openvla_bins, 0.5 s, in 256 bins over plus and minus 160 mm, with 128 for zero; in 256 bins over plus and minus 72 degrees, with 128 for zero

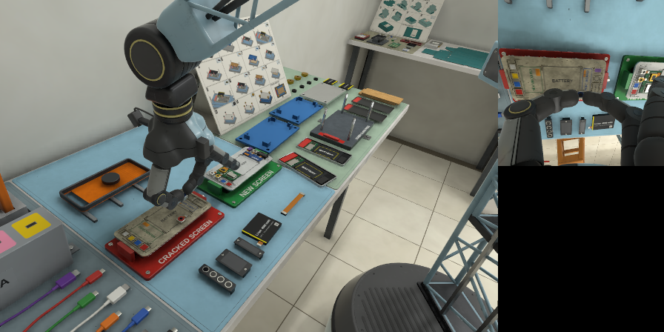R -124 54 641, -4 77 64, 57 -51 65, 5, tips 0 -16 158, 30 117 164, 0 12 160, -30 121 160. Camera 1285, 10 -82 -56

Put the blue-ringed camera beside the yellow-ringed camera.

171 98 183 127 129 128 2 128 128 128 128 128 128 128 128 128 128 128 128
